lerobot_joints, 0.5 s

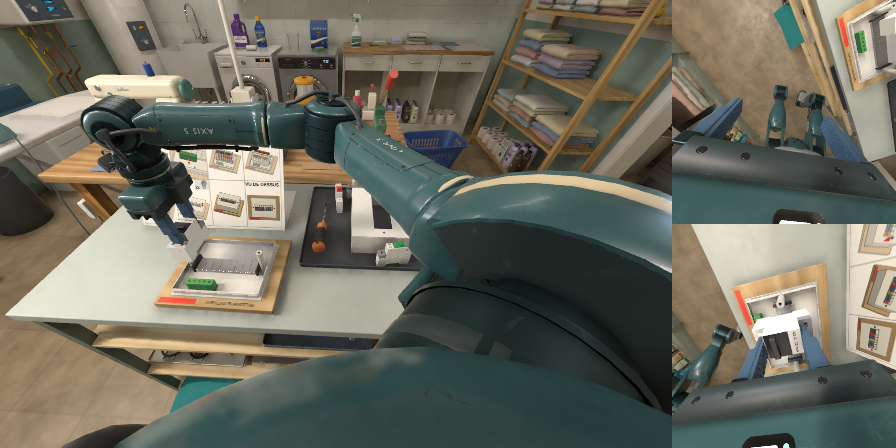R joints 90 19 -86 73 -91 93 13, 543 -80 156, 1 1 -100, 66 -75 0, 44. L joints 120 46 -85 116 -59 103 -105, 342 161 326, 0 0 -100, 0 -100 0, 110. Torso joints 365. Base. Head -45 44. Camera 87 -58 497, 51 -51 -70, -71 -71 0
{"right_j1.pos": 90.4, "right_j2.pos": 19.2, "right_j3.pos": -86.2, "right_j4.pos": 73.2, "right_j5.pos": -90.8, "right_j6.pos": 93.2, "right_j7.pos": 12.8, "right_grip.pos": 40, "left_j1.pos": 119.6, "left_j2.pos": 45.6, "left_j3.pos": -85.2, "left_j4.pos": 116.1, "left_j5.pos": -59.3, "left_j6.pos": 103.2, "left_j7.pos": -104.9, "left_grip.pos": 100, "t1.pos": 365.4, "forward.pos": 0.0, "left.pos": 0.0, "turn_left.pos": 0.0, "pan.pos": -45.1, "tilt.pos": 44.3}

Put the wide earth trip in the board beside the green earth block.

{"right_j1.pos": 87.8, "right_j2.pos": 19.6, "right_j3.pos": -87.6, "right_j4.pos": 73.6, "right_j5.pos": -92.4, "right_j6.pos": 90.9, "right_j7.pos": 12.9, "right_grip.pos": 31, "left_j1.pos": 119.6, "left_j2.pos": 45.6, "left_j3.pos": -85.2, "left_j4.pos": 116.2, "left_j5.pos": -59.3, "left_j6.pos": 103.2, "left_j7.pos": -104.9, "left_grip.pos": 100, "t1.pos": 365.4, "forward.pos": 0.0, "left.pos": 0.0, "turn_left.pos": 0.0, "pan.pos": -45.1, "tilt.pos": 44.3}
